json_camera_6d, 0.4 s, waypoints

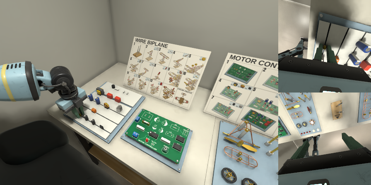R 490 136 95, 0 75 66, 85 34 -39, 110. L -284 102 603, 0 75 66, 51 -57 64, 15. Base. Head 31 41. Camera 489, 0 -75 -66
{"right": {"position": [0.490, 0.136, 0.095], "rotation": [0.520, -0.565, 0.641, 0.854, 0.344, -0.391], "gripper": 0.110}, "left": {"position": [-0.284, 0.102, 0.603], "rotation": [-0.860, -0.337, 0.384, 0.511, -0.571, 0.643], "gripper": 0.015}, "base": [0.000, 0.000, 0.000], "head": [0.548, 0.720]}

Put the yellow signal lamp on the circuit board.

{"right": {"position": [0.490, 0.136, 0.095], "rotation": [0.520, -0.565, 0.641, 0.854, 0.344, -0.390], "gripper": 0.110}, "left": {"position": [-0.284, 0.096, 0.598], "rotation": [-0.860, -0.338, 0.382, 0.510, -0.572, 0.643], "gripper": 0.006}, "base": [0.000, 0.000, 0.000], "head": [0.547, 0.720]}
